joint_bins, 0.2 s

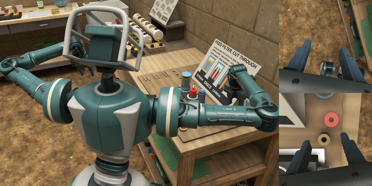R joints 111 89 -109 104 -98 87 63, 396 -507 119, 13 -13 -98, -74 -68 -1, 53. L joints 118 69 -95 126 -87 90 57, 406 272 235, 34 0 -94, 0 -100 0, 51. Torso joints 333. Base. Camera -613 -270 834, 81 20 -55, 22 -98 -4

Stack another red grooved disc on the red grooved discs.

119 128 124 116 127 117 127 123 128 128 128 128 128 128 128 118 128 128 128 128
